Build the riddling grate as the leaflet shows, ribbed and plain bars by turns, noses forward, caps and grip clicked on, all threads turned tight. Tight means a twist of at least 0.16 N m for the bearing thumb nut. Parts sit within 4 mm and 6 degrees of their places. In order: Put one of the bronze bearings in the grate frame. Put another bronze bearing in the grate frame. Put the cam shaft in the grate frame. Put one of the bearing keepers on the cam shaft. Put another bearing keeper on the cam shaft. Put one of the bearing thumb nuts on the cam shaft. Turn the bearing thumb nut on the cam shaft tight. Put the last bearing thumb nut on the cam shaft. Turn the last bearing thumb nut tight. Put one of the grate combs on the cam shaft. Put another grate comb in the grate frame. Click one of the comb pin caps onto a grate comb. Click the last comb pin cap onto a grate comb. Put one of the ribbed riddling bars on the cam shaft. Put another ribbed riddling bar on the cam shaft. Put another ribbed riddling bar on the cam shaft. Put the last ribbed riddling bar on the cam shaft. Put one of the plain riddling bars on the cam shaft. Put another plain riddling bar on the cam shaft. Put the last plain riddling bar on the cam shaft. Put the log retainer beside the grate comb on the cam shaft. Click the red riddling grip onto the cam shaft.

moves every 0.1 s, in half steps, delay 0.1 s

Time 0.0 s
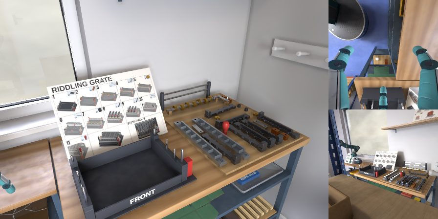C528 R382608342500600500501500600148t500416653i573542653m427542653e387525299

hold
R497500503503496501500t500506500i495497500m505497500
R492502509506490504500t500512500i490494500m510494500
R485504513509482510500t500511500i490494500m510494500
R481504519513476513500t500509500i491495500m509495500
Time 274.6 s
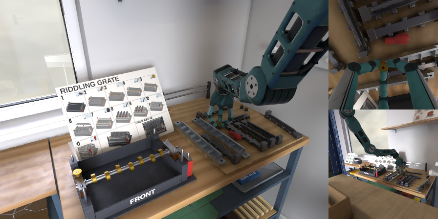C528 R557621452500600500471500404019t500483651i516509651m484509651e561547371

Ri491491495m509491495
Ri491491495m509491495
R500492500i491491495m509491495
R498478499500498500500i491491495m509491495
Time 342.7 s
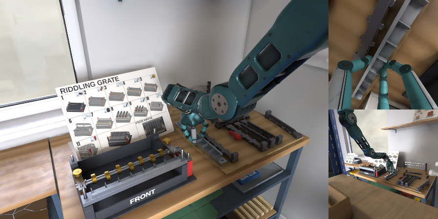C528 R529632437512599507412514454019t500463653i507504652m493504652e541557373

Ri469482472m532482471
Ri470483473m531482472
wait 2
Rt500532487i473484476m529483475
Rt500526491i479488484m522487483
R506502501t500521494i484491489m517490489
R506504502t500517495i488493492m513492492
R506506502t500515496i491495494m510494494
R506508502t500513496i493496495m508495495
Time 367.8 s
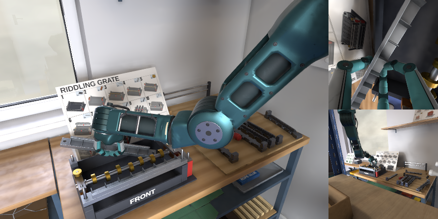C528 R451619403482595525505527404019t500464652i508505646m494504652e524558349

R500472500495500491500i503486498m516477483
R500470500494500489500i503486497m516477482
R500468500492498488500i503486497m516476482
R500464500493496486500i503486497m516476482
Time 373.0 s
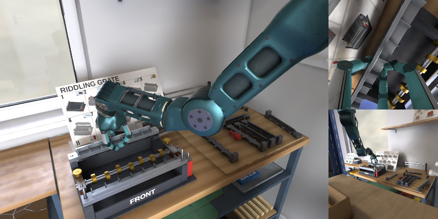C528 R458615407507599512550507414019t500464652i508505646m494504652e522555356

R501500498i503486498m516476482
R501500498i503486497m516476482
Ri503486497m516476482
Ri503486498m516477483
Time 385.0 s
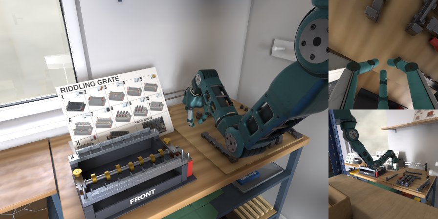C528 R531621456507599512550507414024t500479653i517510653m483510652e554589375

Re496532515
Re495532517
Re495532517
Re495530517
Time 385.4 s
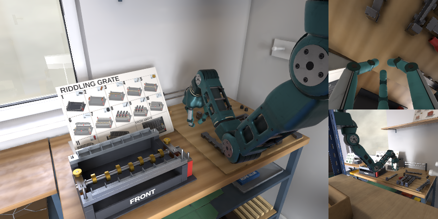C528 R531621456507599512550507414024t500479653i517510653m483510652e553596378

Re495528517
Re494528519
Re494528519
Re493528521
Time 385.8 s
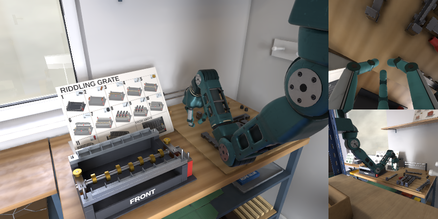C528 R531621456507599512550507414024t500479653i517510653m483510652e552602382

Re493526521
Re493526521
Re493524521
Re493524521
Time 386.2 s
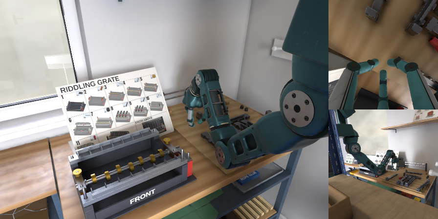C528 R531621456507599512550507414024t500479653i517510653m483510652e551608386

Re493524521
Re493522521
Re495518517
Re496514515
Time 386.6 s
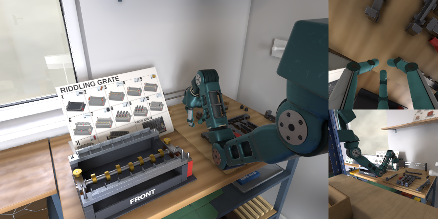C528 R531621456507599512550507414024t500479653i517510653m483510652e550613390

R500502500e497512512
Re496512509
Re496510509
hold
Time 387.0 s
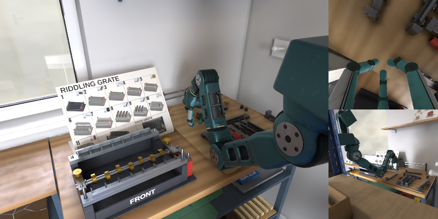C528 R531622456507599512550507414024t500479653i517510653m483510652e549616393

Re498506506
hold
Re498506504
hold
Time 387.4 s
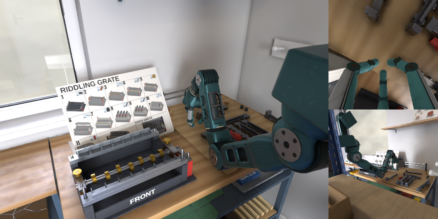C528 R531622456507599511550507414024t500479653i517510653m483510652e548617395

hold
hold
hold
R504488511505498498500
R510472522509494493500
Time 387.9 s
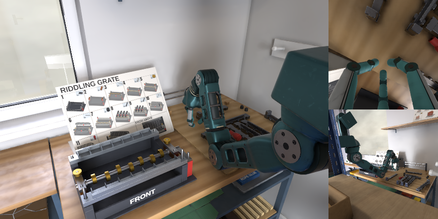C528 R531622456507599512550507414024t500479653i517510653m483510652e548617395

R523462534514490487500
R536460544517484481500
R551458554520478469500
R562456564522472459500
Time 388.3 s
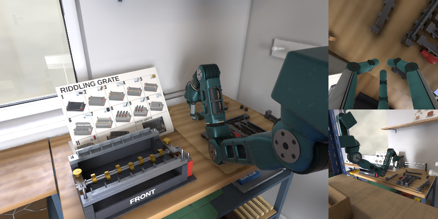C528 R536615463514597521557510418024t500479653i517510653m483510652e549613398

R567456568523468451500
R567456568522466449500
R563456566518466447500
R561454565517466446500
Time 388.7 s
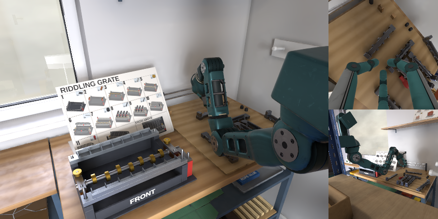C528 R550605477537583541575499434024t500479653i517510653m483510652e551609402

R557452566515466445500
R553452564513466445500
R546454561510466446500
R540456559508466445500
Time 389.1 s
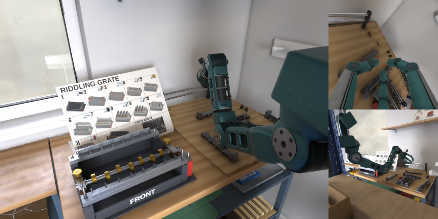C528 R563595491553561559584474452024t500479653i517510653m482510652e554605406

R534456558507466444500
R528458558507466444500
R522460555504466445500
R517462551502466444500
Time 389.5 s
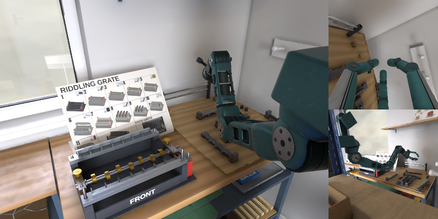C528 R570585504556535575576443470024t500479653i517510653m482510652e557600409

R512466549500466444500
R508470547500464444500
R503474545499464445500
R500478541497464446500
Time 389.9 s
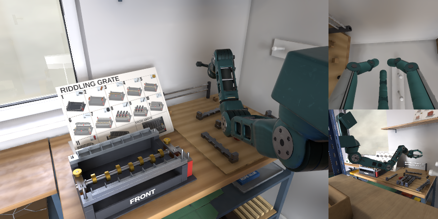C528 R573577515545514588553416486024t500479653i517510653m482510652e560596411

R494484539495464446500
R492486534495464446500
R489492530495464446500
R489496526495464446500
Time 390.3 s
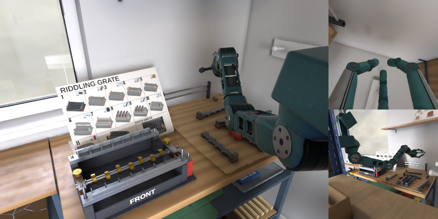C528 R571573524524503597519402498024t500479653i517510653m482510652e563592413

R488502523494464447500
R488506519492464447500
R487510514492464447500
R489514511492464447500
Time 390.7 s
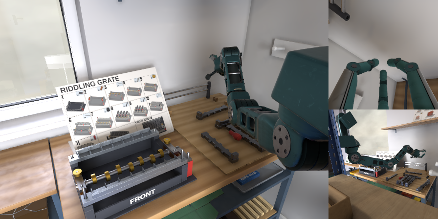C528 R568573529499502600481402502024t500479653i517510653m482510652e566588415

R491518505492464447500
R495520502492464447500
R496526498491464446500
R500528496491466446500
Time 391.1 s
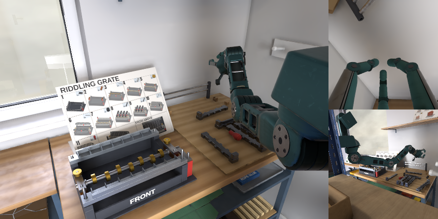C528 R566577530476513596445417497024t500479653i517510653m482510652e568586416

R505530493491466446500
R508532491491466446500
R514534487489466445500
R518538484489466445500
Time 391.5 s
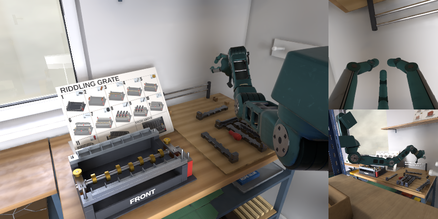C528 R566584529462531587419443485024t500479653i517510653m482510652e571583416

R524538484489466445500
R529540482486468446500
R535538480486468446500
R537536481487470449500
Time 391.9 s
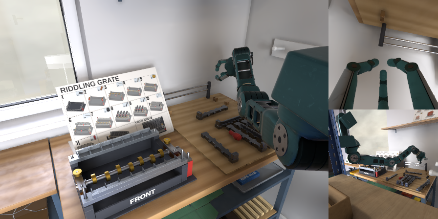C528 R571592525459555573409475467024t500479653i517510653m482510652e573582416

R525524487491480466500
hold
hold
hold
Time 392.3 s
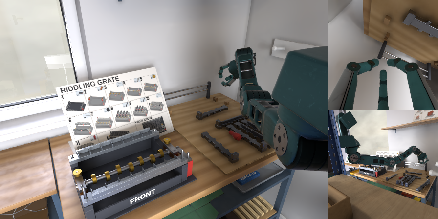C528 R576598522464569563411495455024t500479653i517510653m482510652e575582416

hold
R521514492493488480500
R540530482486476457500
R555536478482470446500
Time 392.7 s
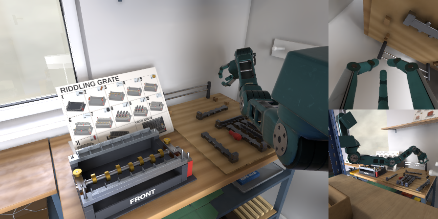C528 R577599521466571561412499453024t500479653i517510653m482510652e575582416

R558534477480468446500
R562534477477470447500
R563534475476470449500
R565540471473472451500
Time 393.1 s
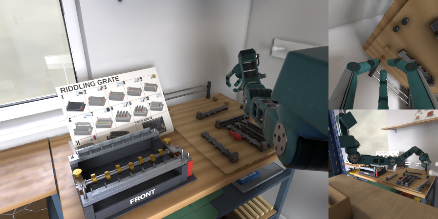C528 R590607516486589544429521433024t500479653i517510653m482510652e577579417

R563544470471474457500
R550550469471482470500
R532550472476490485500
R516544478485496494500
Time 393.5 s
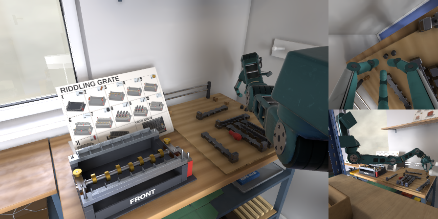C528 R603616509507597524449524417024t500479653i517510653m482510652e580577417

R505530489492498499500
R500518496
hold
hold
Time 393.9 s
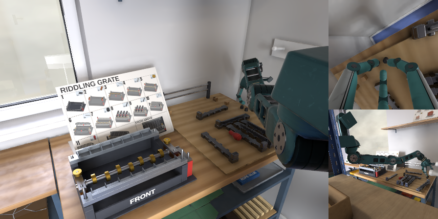C528 R605623506509598516452519414024t500479653i517510653m482510652e581577417

hold
hold
R498512499
R498524499
R498536499501500498500
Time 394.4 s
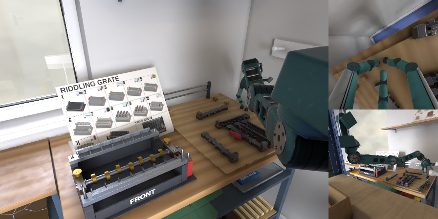C528 R605624506509598517452519414024t500479653i517510653m482510652e580577417

R498538499
R498532499
R500522500
R500512500
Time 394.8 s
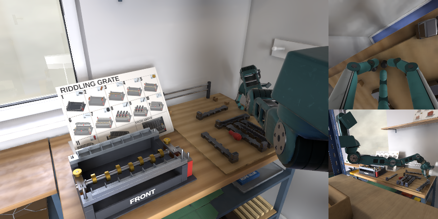C528 R604631506510598517452519414024t500479653i517510653m482510652e580581416

hold
hold
Rt500504499i498499500m502499500
Rt500506499i496498500m504498500
hold
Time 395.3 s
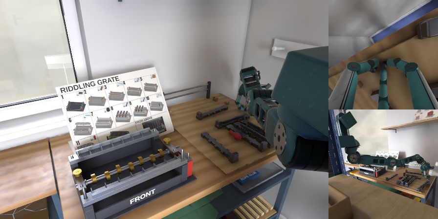C528 R605632506510598517452520415022t500481653i516509652m483510652e580580416

Rt500505500i496498500m504498500
Rt500504500i496498500m504498500
Rt500503499i495497498m504497498
Rt500510494i487492492m513492492
Rt500516490i479488485m521488485
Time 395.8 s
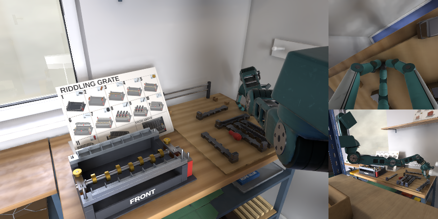C528 R604632506510598517452520415014t500485653i513508653m486508653e580580416

hold
Rt500516491i479488486m521488486
Ri479488486
Rm522488486
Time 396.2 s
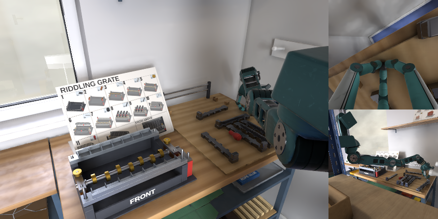C528 R604632506509598517452520415011t500487651i512507651m487507651e580581416

hold
R500500500
R500490500e500486500
R500474500e500470500
R500458500e501458503
R500456500e499456502
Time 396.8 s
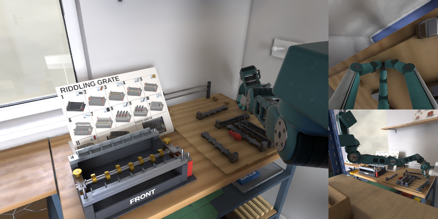C528 R604630506509598517452519414011t500487651i512507651m487507651e580578416

R500464500e499462502
R500480500
R500494500
hold
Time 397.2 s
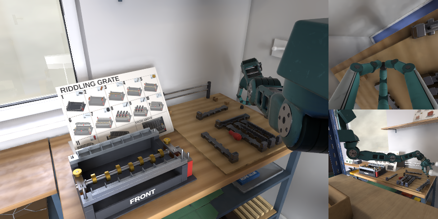C528 R604623506510598517452520415011t500487651i512507651m487507651e580571416

hold
hold
R496482498
R491462496
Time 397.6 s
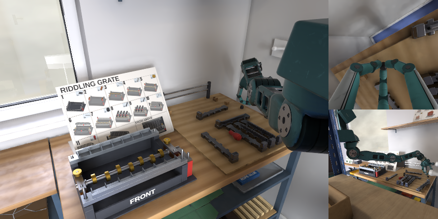C528 R605623506509598517452519414011t500487651i512507651m487507651e580571416

R478448491500498500500
R464442482
R441440475500496500500
R421442471498494499500
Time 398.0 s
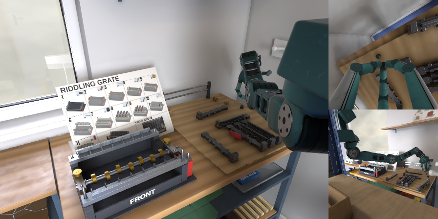C528 R600613504509598517453520414011t500487651i512507651m487507651e578575415

R406452466497492501500
R399460467497492501500
R395470470498492499500
R392474473500492500500
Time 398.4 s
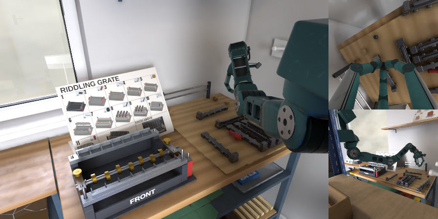C528 R582602498508598518457520412011t500487651i512507651m487507651e569581414

R392480473499492502500
R391482475497492501500
R391486475498492499500
R391486475500492500500
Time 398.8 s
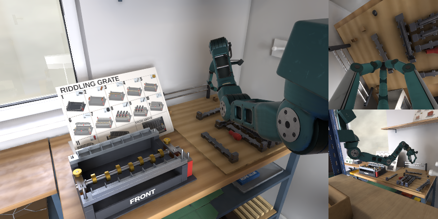C528 R560598492507598518462520410011t500487651i512507651m487507651e556583412

R392490473500492500500
R393490471499492502500
R392492467499490502500
R395494461500490500500
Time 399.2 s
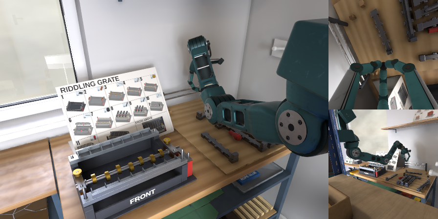C528 R537596487506598519467520408011t500487651i512507651m487507651e543583410

R396496458498492499500
R399496452498492499500
R401496447500492500500
R403498441500492500500
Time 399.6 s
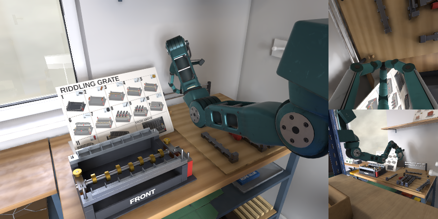C528 R515594478505598519474519406011t500487651i512507651m487507651e531582405

R407500438499492502500
R411500434499490502500
R413502428500492500500
R418502423500492500500
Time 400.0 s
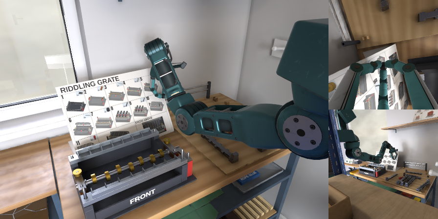C528 R496594465503598519479520404011t500487651i512507651m487507651e520584397

R421502420500492500500
R424500419500492500500
R425502416498492499500
R427502416498492499500
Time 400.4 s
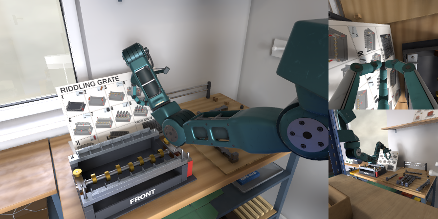C528 R479595449502598520485520403011t500487651i512507651m487507651e510586387

R428504415499492502500
R428504415499492502500
R429506413500492500500
R429506413498492499500
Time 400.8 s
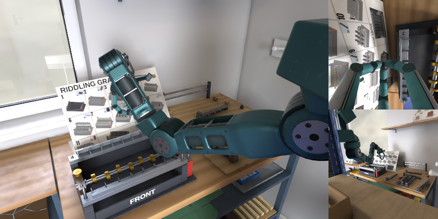C528 R463595431501598520490520402011t500487651i512507651m487507651e502587376

R426506414500492500500
R425508416500492500500
R424510419500492500500i478489486m522487485
R425512422499494502500i478489486
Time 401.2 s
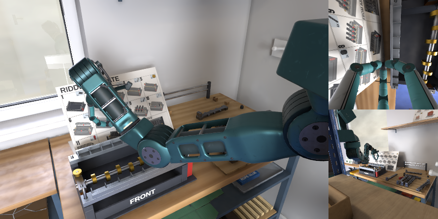C528 R448597413500598520496520402011t500487651i512507651m487507651e495585364

R422516428499494502500i478489486
R424522433i478489486
R434528446i478489486
R448532458i478489486
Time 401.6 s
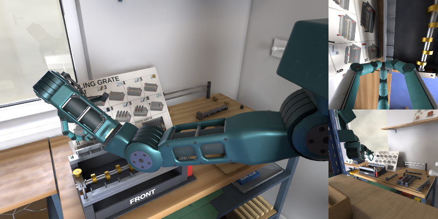C528 R432600398500598520500520402011t500487651i512507651m487507651e488578354

R467532475i478489486
R481528488499498502500i478489486
R491516496i478489486
Ri478489486
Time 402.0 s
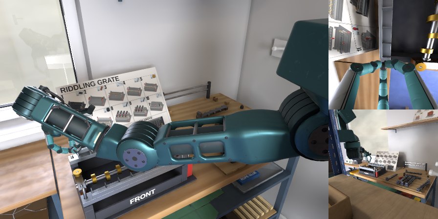C528 R424607392499598520500520402011t500487651i512507651m487507651e486574350

Ri478489486
Ri478489486
R502502501i478489486
R502506501501500498500i478489486
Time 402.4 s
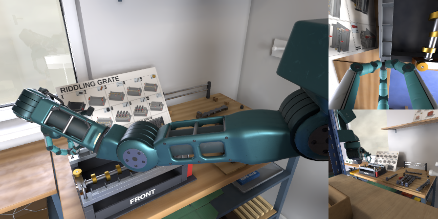C528 R423607392499598519501519402011t500487651i512507651m487507651e486574350

R503508499i478489486
R501510498i478489486
R500512500i478489486
R500512500i478489486
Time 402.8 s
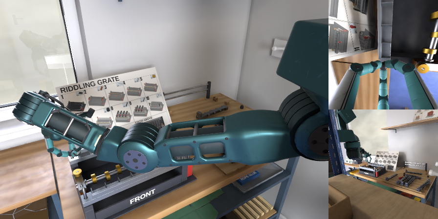C528 R424609391500598520501520402011t500487651i512507651m487507651e486575350

R500510500i478489486
R500512500i478489486
R500512500i478489486
R500512500i478489486
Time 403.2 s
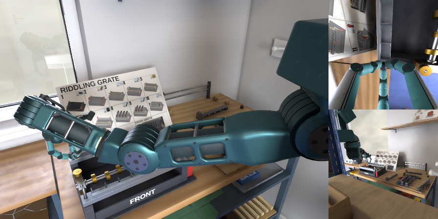C528 R424612391499598520501520402011t500487651i512507651m487507651e486576350

R500512500i478490486
R500516500i478490486
R500520500i478490486
R500524500i478490486
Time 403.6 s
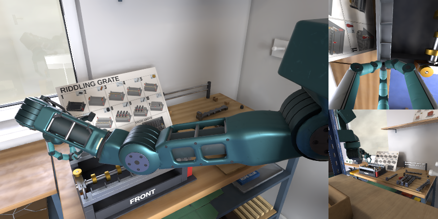C528 R424612392499598520501520402011t500487651i511507651m487507651e487576350

R500528500i479490487
R500534500i479490487
R500538500
R500542500
